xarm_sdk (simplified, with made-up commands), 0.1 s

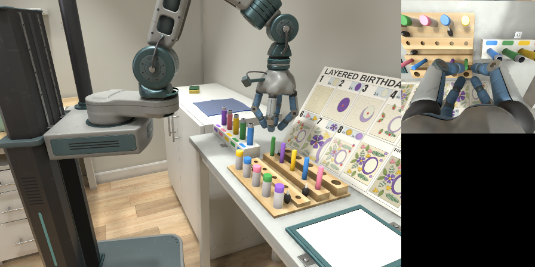R 541 -109 130, -1 0 -100, 52 86 0, 26, tips 0 -23 157, 22 0 157, 0 22 157, -22 0 157. Base. Camera 255 -813 406, 9 92 -38, 99 -11 -3
arm.set_servo_cartesian([540.5, -108.8, 130.0, -180.0, -0.3, 149.0])
arm.set_gripper_position(136)
arm.move_thumb(0.0, -22.7, 156.8)
arm.move_index(21.9, 0.0, 157.2)
arm.move_middle(0.0, 22.0, 157.4)
arm.move_ring(-22.1, 0.0, 157.0)
base.move(0.0, 0.0, 0.0)

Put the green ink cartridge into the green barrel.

arm.set_servo_cartesian([542.9, -114.2, 120.9, -180.0, 0.2, 149.1])
arm.set_gripper_position(138)
arm.move_thumb(0.0, -23.0, 156.9)
arm.move_index(22.2, 0.0, 157.0)
arm.move_middle(0.0, 22.7, 157.0)
arm.move_ring(-22.6, 0.0, 157.2)
base.move(0.1, 0.0, 0.0)
